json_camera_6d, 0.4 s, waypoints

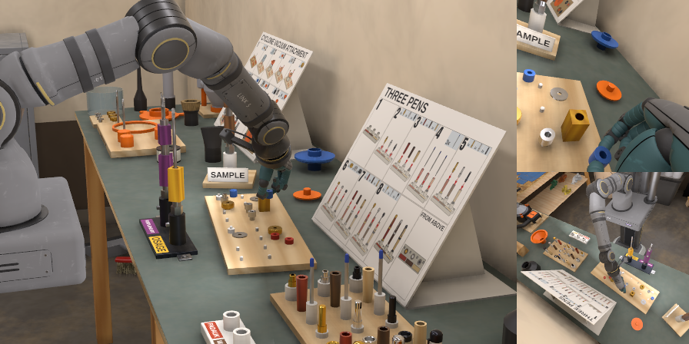R 20 48 1642, -23 87 43, 57 -24 79, 5, tips 15 26 90, 15 49 92, 5 36 57. Base. Camera 1339, -1 -96 -28
{"arm": {"position": [0.020, 0.048, 1.642], "rotation": [-0.788, -0.428, 0.443, 0.570, -0.235, 0.787], "gripper": 0.005, "thumb": [0.015, 0.026, 0.090], "index": [0.015, 0.049, 0.092], "middle": [0.005, 0.036, 0.057]}, "base": [0.000, 0.000, 0.000]}

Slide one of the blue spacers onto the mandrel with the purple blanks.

{"arm": {"position": [-0.088, -0.073, 1.605], "rotation": [-0.923, -0.349, 0.163, 0.270, -0.284, 0.920], "gripper": 0.002, "thumb": [0.015, 0.027, 0.089], "index": [0.015, 0.047, 0.091], "middle": [0.005, 0.036, 0.057]}, "base": [0.000, 0.000, 0.000]}
